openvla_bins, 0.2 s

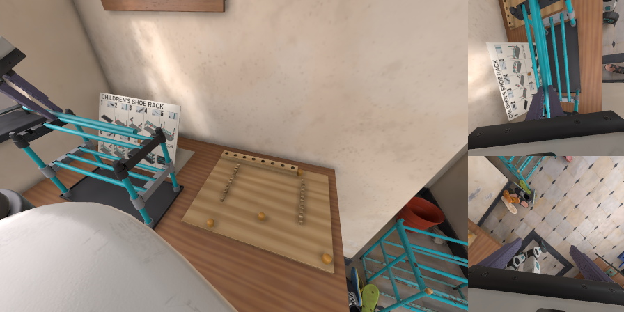R 470 351 60, 0 77 64, 26 62 -74, 128. L -488 -117 493, 13 47 87, -30 86 -41, 13. Base. Head 40 40. Camera 574, 0 -77 -64

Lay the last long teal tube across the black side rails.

128 128 128 128 128 128 255 111 146 134 130 127 127 0 128 128 128 128 128
